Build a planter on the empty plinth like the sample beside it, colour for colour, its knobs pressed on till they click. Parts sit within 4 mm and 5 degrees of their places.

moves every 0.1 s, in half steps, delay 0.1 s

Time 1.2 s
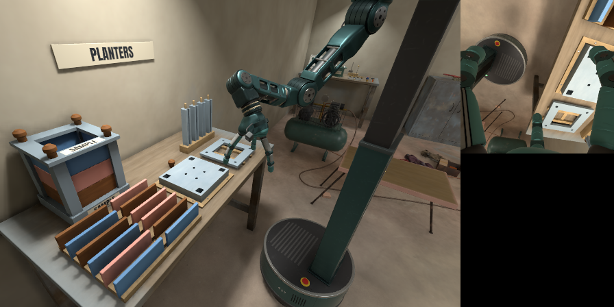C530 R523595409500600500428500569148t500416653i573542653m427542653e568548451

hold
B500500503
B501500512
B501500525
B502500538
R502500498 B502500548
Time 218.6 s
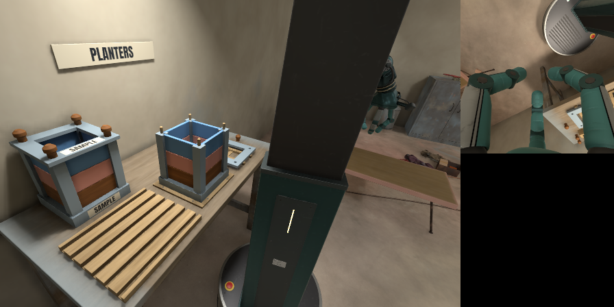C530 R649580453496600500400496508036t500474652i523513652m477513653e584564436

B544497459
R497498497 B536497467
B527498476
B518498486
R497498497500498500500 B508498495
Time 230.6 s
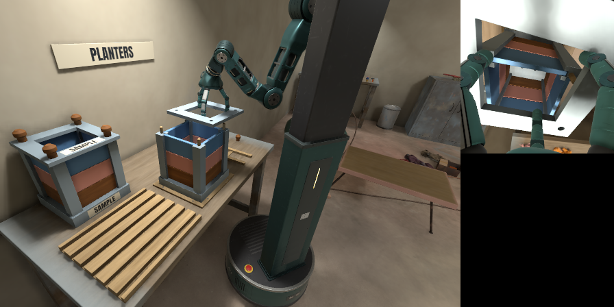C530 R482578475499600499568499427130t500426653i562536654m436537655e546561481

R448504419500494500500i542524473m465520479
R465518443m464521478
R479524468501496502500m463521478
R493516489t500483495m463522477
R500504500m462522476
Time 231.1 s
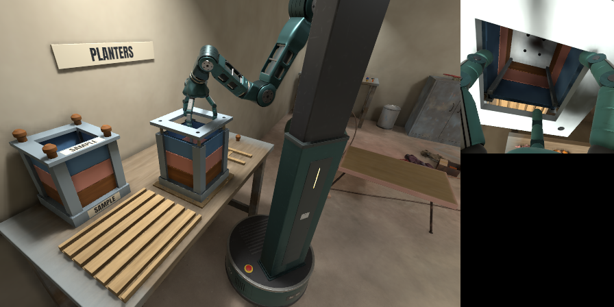C530 R472582459501600501572500430130t500426653i562536654m436537655e536556472

R501500502498500501500m461522475
hold
Rm460523474
hold
hold
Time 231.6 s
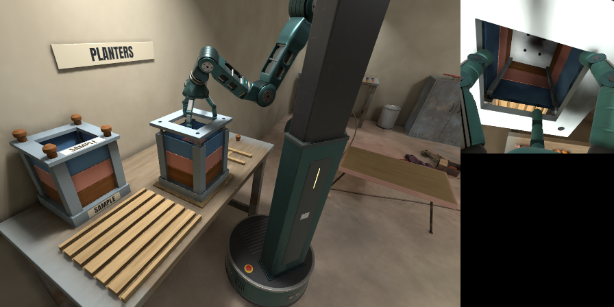C530 R472582459500600500572500430130t500426653i562536654m436537655e536556472

Rm460523473
R504498501
R507502502499500502500
R506504500
R504508501
R502508499
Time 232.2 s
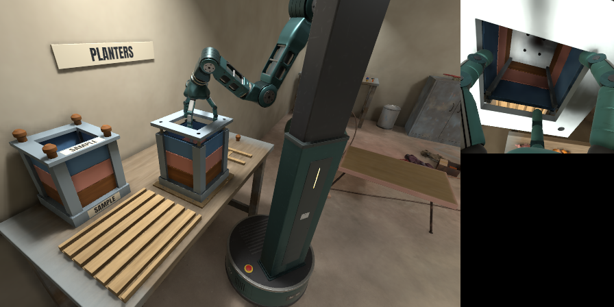C530 R473583459499600500572500430130t500426653i562536654m436537654e538557472

R500510500
R500510500
R501510502
R502508501
R502508499
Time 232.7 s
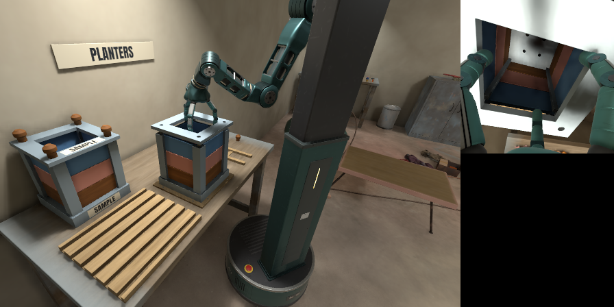C530 R473586459500600500572500430130t500426653i562536654m436537654e539558473

R502510499
R500510500
R500508500
R500508500
R501508502t500482494
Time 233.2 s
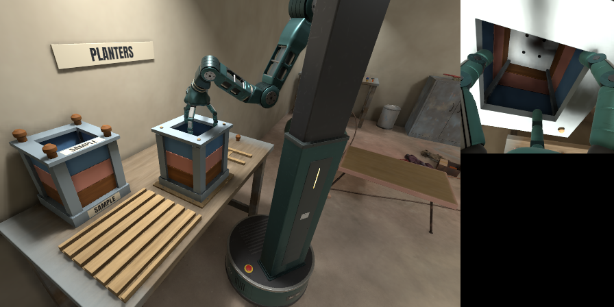C530 R473589459500600500572500430130t500426653i562536654m436537654e540558474

R502506501
R502502499
hold
R500500500
hold
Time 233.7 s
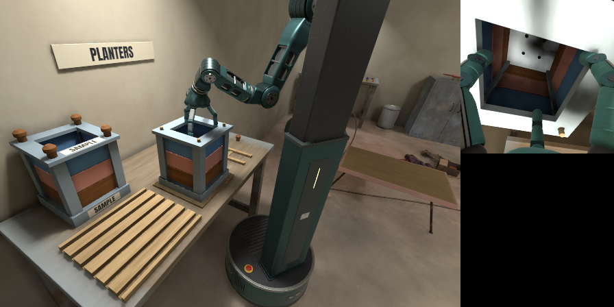C530 R473591459500600500572500430130t500426653i562536654m436537654e540558474

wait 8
Rt500485495i536521479m465520479
R500498500t500502499i508505496m493504496
R500496500t500510499i497498498m505497498
Rt500511499i493496499m508496499
R501492502t500511500i491495500m510494500
R502480501t500507500i489494500m512493500
R503464503i490494500m511494500
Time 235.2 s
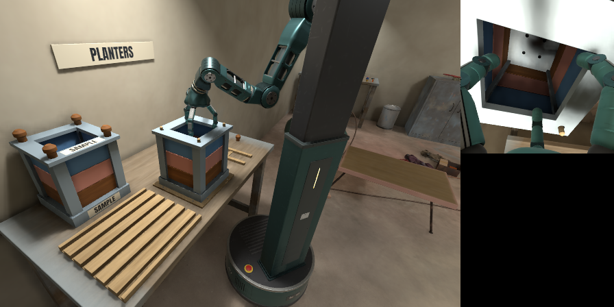C530 R473590459499600500572500430114t500436652i557533652m443533652e540558474

R510454522500504500500t500504500i490494500m511494500
R521456548498508501500t500505500i490494500m511494500
R537474577496512501500t500507500i490494500m511494500
R547494599496516501500t500508500i490494500m510494500
R551508607498518501500t500508500i490494500m510494500
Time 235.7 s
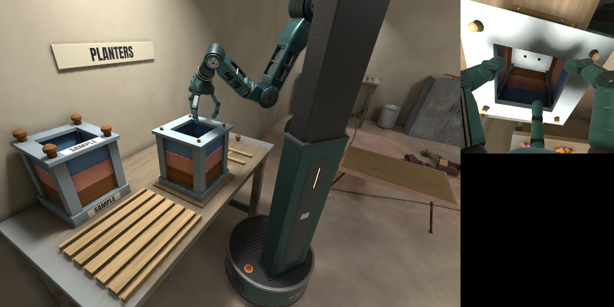C530 R477580469498600498568500426084t500444652i542524652m459524652e541559477

R551516607498518501500t500511500i491495500m508495500
R548528603498516501500t500512500i496497500m504498500
R545538600500516500500t500512500i496498500m503498500
R544546596502518499500t500505499i492495498m508495498
R544554596504518499500t500517495i476486490m524486490
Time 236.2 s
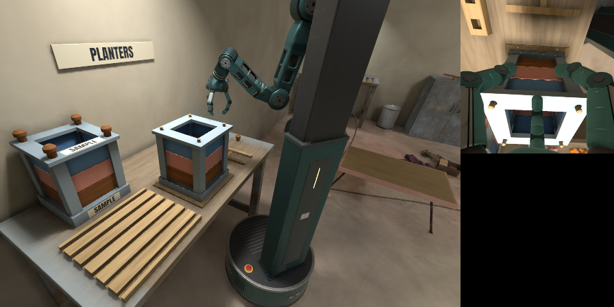C530 R491586498497600496555498416058t500460653i531518653m469518652e557564488

R543558594503516497500t500503500i501500500m500500501
R542562590501516498500t500510498i493496498m507496498
R540564591504518499500t500495503i513507505m487507505
R540566591504518499500
R540566591503516497500
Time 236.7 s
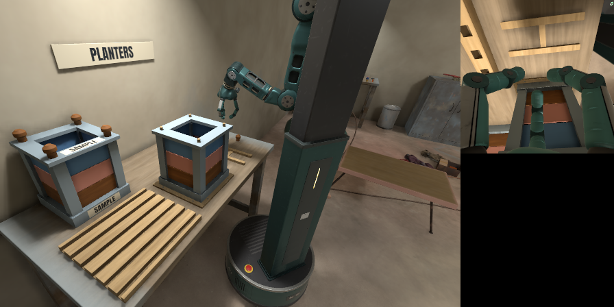C530 R502602524498600497540498408035t500471651i521512650m479512650e570565489

R540566589503516497500
R538568589504518499500t500499500
R538568589504518499500
R538570589504516499500
R537570586504516499500
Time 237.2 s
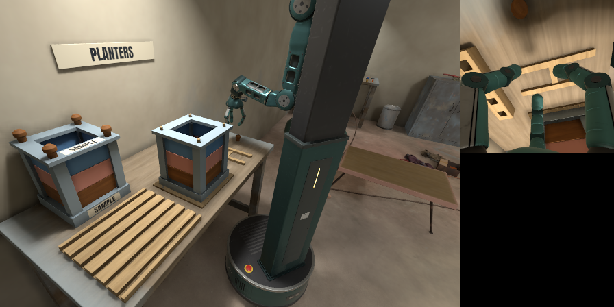C530 R514621548499600498524498403051t500466653i529517653m471517653e569565490

R532566574504514499500
R524560562504512499500
R518550545502508499500
R511538528502504499500
R505522513
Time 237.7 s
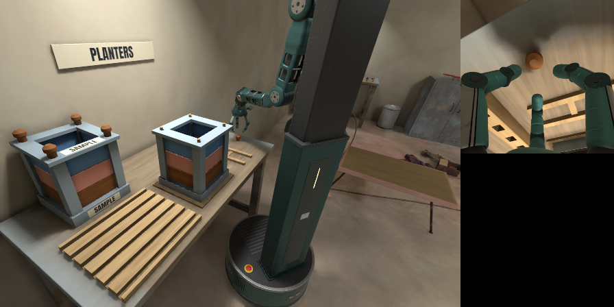C530 R522638567500600499512499401051t500466653i529517653m471517653e563564498

hold
hold
hold
R499518498t500503500i497498500m503499500
R499538498t500506500i495497500m504497500
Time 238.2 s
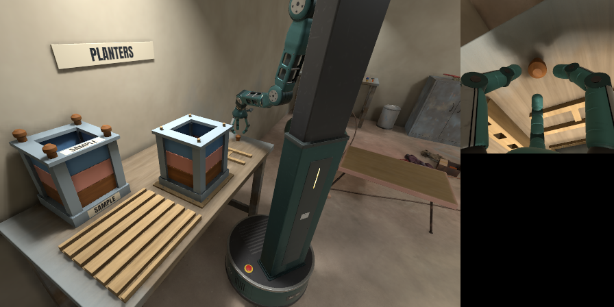C530 R523641569500600500512500401051t500466653i530517653m471517653e562564500

R498542501
R499536502t500506500i495497500m504497500
R500524500t500506500i495497500m504497500
R500512500t500506500i495497500m504497500
R500504500t500506500i495497500m504497500
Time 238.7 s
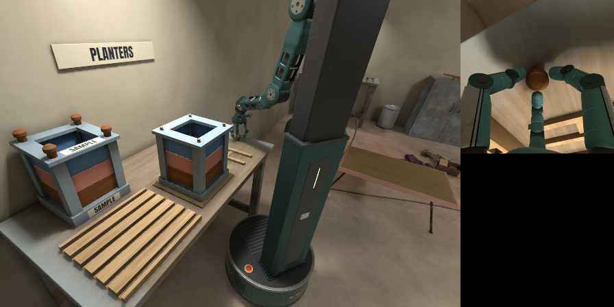C530 R523650568500600500512500401037t500474653i523513653m476514653e560563503

Rt500506500i499500500m504497500
Rt500500499m505497500
Rt500506497i492495496m507496497
Rt500511495i485491493m512493494
Rt500512495i484491493m513493493
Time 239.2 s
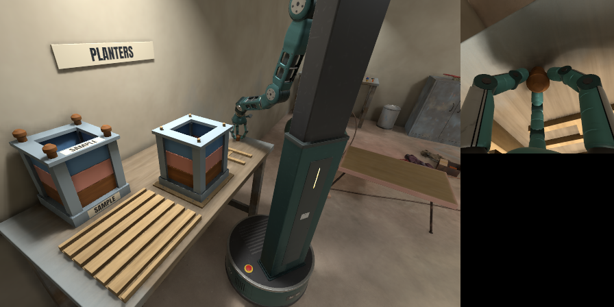C530 R523651568500600500512500401030t500477653i521512653m480512653e559563503

R500496500
R500480500
R499462496
R494446477500492500500
R490434453500484500500
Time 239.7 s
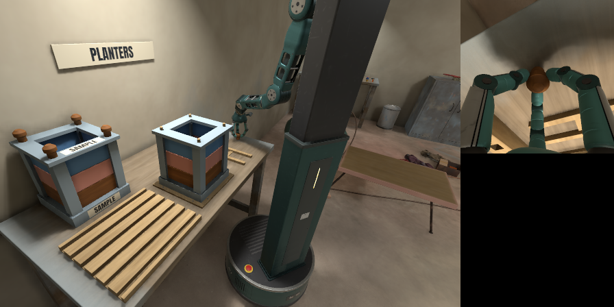C530 R523646568500600500511500401028t500479652i520512652m481511652e561564501

R484428432500476500500t500512495i485491492m513493493
R480428414500470500500t500513494i483490491m515492492
R480428406499468498500t500515494i481489490m517490491
R480430406498468499500t500515493i480488489m518490490
R477432405498466501500
